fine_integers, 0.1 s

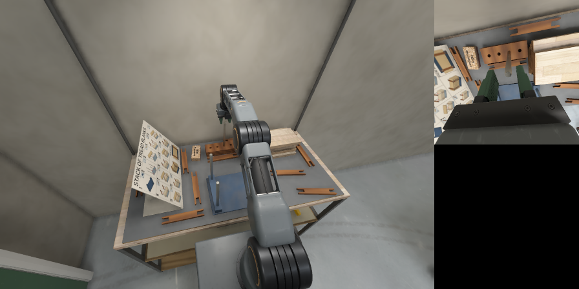R 722 -39 270, 22 0 -98, 1 -100 0, 37. Base. Head -12 46. Camera 19 150 817, 68 -14 -72, -20 -98 0
72241,-3892,27020,-31198,-149,-3466,3650,0,0,0,-2031,7978

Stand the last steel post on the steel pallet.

72347,-4132,25142,-31200,-147,-3453,3650,10,1,-4,-2041,7970
